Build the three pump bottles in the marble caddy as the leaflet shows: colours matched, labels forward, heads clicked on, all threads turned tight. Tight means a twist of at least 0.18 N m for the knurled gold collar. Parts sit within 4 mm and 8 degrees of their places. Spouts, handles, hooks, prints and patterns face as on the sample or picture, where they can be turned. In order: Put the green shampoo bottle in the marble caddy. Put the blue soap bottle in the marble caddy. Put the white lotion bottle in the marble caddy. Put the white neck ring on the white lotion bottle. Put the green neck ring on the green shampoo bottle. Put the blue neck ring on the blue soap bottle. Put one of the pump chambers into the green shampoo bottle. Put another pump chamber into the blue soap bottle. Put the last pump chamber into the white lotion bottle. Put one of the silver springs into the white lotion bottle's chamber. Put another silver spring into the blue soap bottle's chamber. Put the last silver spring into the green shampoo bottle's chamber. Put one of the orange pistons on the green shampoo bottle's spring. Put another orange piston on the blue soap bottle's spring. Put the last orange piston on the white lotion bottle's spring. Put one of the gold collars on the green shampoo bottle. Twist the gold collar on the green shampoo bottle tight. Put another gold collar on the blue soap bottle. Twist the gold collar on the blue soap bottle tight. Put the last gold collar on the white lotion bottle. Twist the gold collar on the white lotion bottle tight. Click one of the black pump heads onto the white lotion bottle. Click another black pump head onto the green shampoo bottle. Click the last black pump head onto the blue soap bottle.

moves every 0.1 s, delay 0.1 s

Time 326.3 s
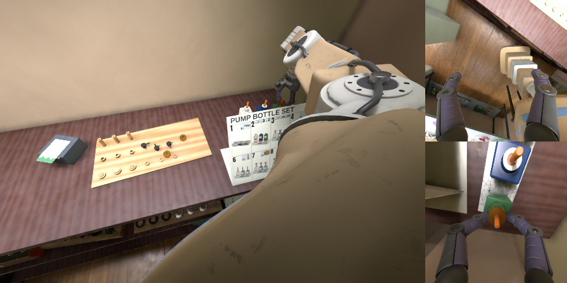C553 R587630407500600500465500594025t500480646i500522646e563549355 L385545231500600500567500574126t500575646i500426647e407477181 E452553

R500498498500515500500t500532483i500453471
R500498498500512500500t500535480i500450466
R499498497501509500500t500537478i500449464
R500498497500496500500
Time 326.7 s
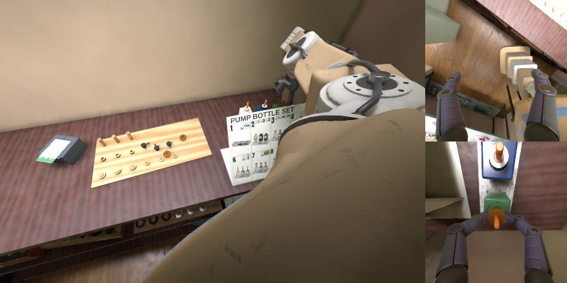C553 R587630407500600499484501599024t500480645i500521646e563550354 L385545231500600500567500574126t500575646i500426647e407477181 E452553

hold
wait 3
Rt500520492i500470487
Rt500501500i500499500
Rt500498500i500502500
